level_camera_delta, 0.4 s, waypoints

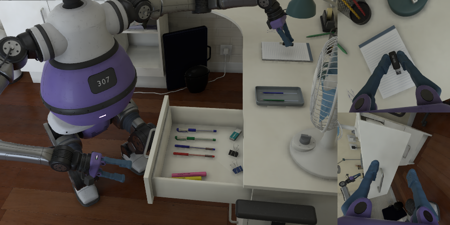R -213 941 789, 91 41 4, -42 91 6, 70. L 461 790 1335, 48 85 -22, -40 -1 -92, 17. Camera 1000, -4 65 75, 100 6 0

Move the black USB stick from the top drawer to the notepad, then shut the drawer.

R500500500500500501500 L515511522500500499495
